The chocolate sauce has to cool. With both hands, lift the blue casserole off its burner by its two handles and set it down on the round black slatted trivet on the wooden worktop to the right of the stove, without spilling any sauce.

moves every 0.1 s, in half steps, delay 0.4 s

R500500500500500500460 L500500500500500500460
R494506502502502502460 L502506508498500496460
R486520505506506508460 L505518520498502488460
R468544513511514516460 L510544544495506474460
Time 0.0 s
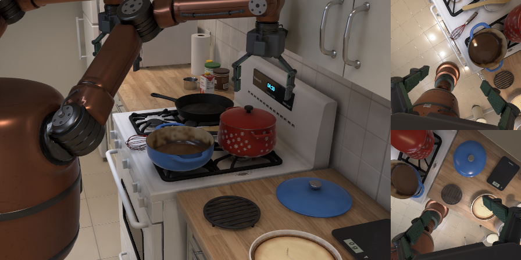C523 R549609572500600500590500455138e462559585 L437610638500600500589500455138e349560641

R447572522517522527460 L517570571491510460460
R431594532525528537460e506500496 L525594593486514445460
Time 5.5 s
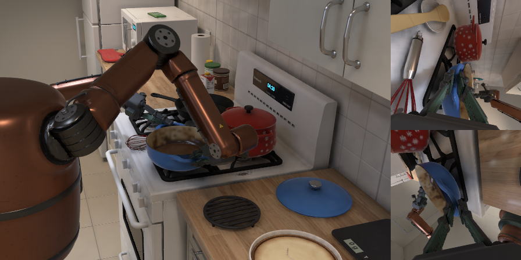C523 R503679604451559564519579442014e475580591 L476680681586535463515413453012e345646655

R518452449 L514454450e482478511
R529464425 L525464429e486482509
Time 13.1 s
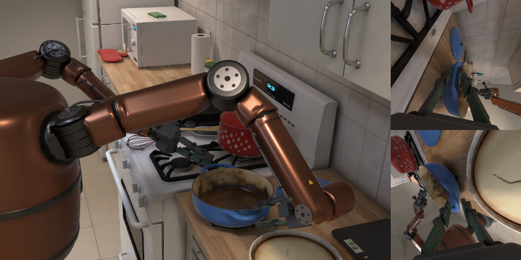C523 R548677521451559564519579442032e521586522 L510679606586535464516413453032e382605642

R506450486500500500534 L480452505500502500538
hold
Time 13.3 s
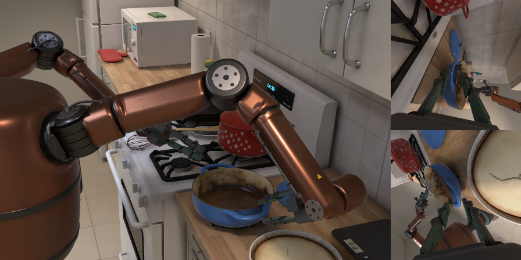C523 R552669517452560564519579441043e520584518 L503673610586535464516413453039e376598645

R502492500502500500500
R500498500
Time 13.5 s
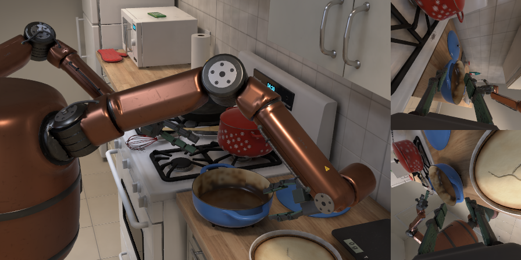C523 R554663514452560564520579441056e518579511 L499667611586535464516413452052e370591647

hold
hold
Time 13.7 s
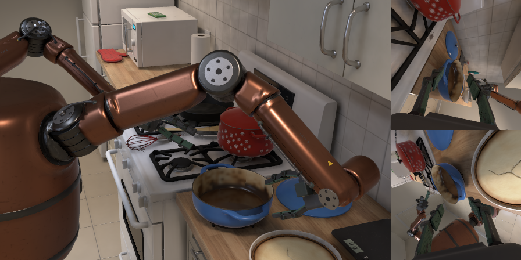C523 R554658513452560564519578441079e517576507 L497662612586535464516413452074e367588648

hold
hold
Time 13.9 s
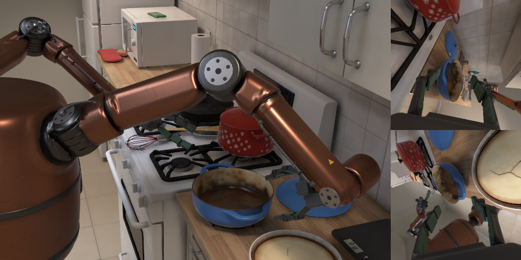C523 R555657513452560564519579441090e516575506 L497662612586536464516413452090e366587648

hold
hold
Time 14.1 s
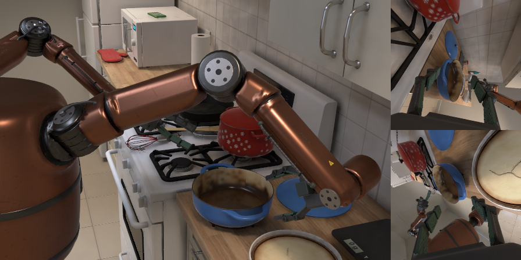C523 R555657513452559565519579442090e516575506 L497662612586536463515413452090e366588648

R502500500 L500500500
R504502500 L502502502
hold
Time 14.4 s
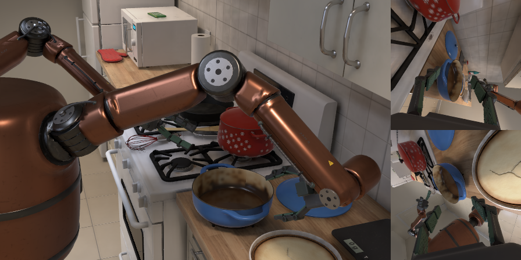C523 R555657513452559565519579442090e516575506 L497662612586535463515413452090e366588648

hold
hold
hold
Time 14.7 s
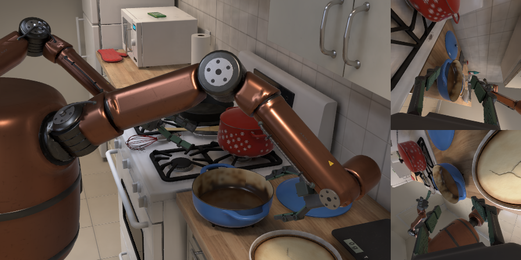C523 R555657513452559565519579442090e516575506 L497661612586535463515413452090e366588648

hold
hold
